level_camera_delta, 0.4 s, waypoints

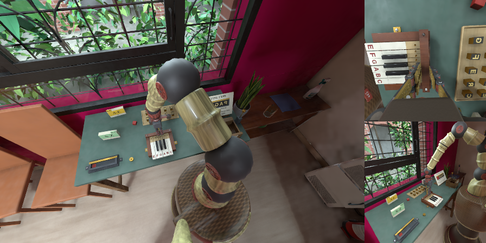R -160 835 454, 0 100 0, -26 0 97, 23. Base. Camera 905, 0 84 54, 100 0 0

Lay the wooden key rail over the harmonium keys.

R501501500500499500515 B500499500
